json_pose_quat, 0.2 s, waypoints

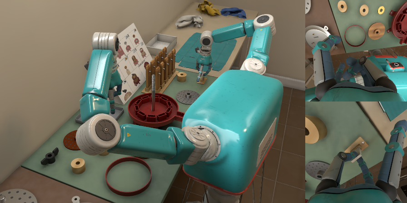R 383 -495 829, 1 -1 -100, -98 -19 -1, 0, tips 0 -6 123, 94 0 111, 0 7 123, -94 0 111. L 356 297 1121, 0 0 -100, 72 -70 0, 14, tips 0 -26 79, 53 0 123, 0 -53 123, 15 0 89. Base. Camera -257 950 1760, 45 -67 -59, -83 -56 0
{"right": {"position": [0.383, -0.495, 0.829], "rotation": [0.000, -0.771, 0.637, -0.006], "gripper": 0.000, "thumb": [0.000, -0.006, 0.123], "index": [0.094, 0.000, 0.111], "middle": [0.000, 0.007, 0.123], "ring": [-0.094, 0.000, 0.111]}, "left": {"position": [0.356, 0.297, 1.121], "rotation": [0.001, 0.921, 0.389, -0.002], "gripper": 0.014, "thumb": [0.000, -0.026, 0.079], "index": [0.053, 0.000, 0.123], "middle": [0.000, -0.053, 0.123], "ring": [0.015, 0.000, 0.089]}, "base": [0.000, 0.000, 0.000]}

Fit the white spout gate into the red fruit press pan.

{"right": {"position": [0.383, -0.496, 0.835], "thumb": [0.000, 0.025, 0.093], "index": [0.087, 0.000, 0.115], "middle": [0.000, -0.033, 0.075], "ring": [-0.087, 0.000, 0.115]}, "left": {"gripper": 0.016, "thumb": [0.000, -0.024, 0.085], "ring": [0.017, 0.000, 0.080]}}
